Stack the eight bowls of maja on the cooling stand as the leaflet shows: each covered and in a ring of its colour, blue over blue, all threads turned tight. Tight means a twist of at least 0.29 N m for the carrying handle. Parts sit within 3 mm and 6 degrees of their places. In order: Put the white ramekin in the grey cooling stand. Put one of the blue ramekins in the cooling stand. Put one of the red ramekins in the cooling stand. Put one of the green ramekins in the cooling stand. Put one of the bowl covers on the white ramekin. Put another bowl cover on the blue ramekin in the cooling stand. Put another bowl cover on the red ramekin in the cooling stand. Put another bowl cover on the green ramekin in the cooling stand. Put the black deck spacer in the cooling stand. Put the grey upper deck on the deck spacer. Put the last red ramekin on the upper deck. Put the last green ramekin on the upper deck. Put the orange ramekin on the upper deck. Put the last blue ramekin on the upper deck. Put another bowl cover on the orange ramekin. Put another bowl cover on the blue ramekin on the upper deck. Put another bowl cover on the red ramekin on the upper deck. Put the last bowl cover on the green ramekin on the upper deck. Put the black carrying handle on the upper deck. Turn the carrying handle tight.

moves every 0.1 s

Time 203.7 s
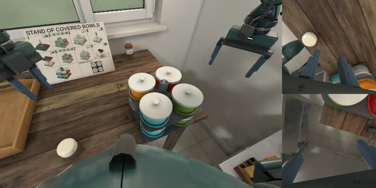C548 R578562337499600500421499562110e623532281 L423563308511599497538499592036e374510251

L439499494501500505500
L439499493501500505500
L439499493501500505500
L440499494502500505500
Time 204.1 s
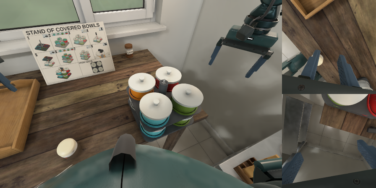C548 R578563337499600500421499561110e623532281 L399563305505600499538498592036e368521239

L448499494502500505500
L461499496501500504500
L475499498500500503500
L488500499
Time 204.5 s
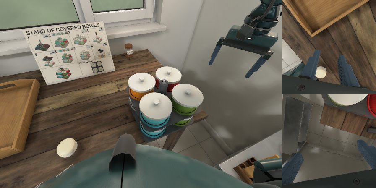C548 R578563337499600500421499562110e623532281 L384562303501600501538499592036e366527233

R498503503500501500500
R494510509499502501500
R488519518498504502500
R482529527497506502500
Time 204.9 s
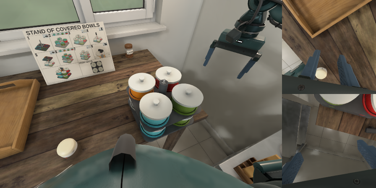C547 R575568342497600498424499565110e622533284 L384562303501600501538499592036e366527233

R478534533497507503500
R477537535497508503500
R476538536497508504478
R475538536497508504500
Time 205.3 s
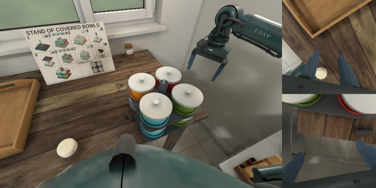C548 R565583356492599493431499573101e612538296 L384562303500600501538499592036e366527233

R476538536497508504500
R476538536497508503500
R476537536498508504500
R476536536498508504500
